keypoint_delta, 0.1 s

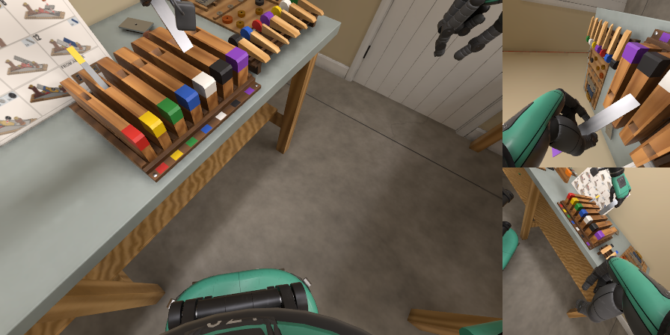R 345 224 354, 0 100 1, -98 0 21, 8, tips 15 30 125, 16 63 125, 6 44 74, -10 40 66, -22 39 60. L -163 200 453, -57 70 43, -61 -1 -79, 12, tips 16 -28 125, 16 -66 125, 6 -44 66, -10 -42 59, -22 -40 53. Base. Camera 1194, 2 88 48, 100 -3 0

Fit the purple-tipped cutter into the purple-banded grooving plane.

R496499500497500501506501499t500500500i500500500r500500500l500500500 L496500500509502510494501491t500494498i501506499m500500500r500500500l500500500 B500496492
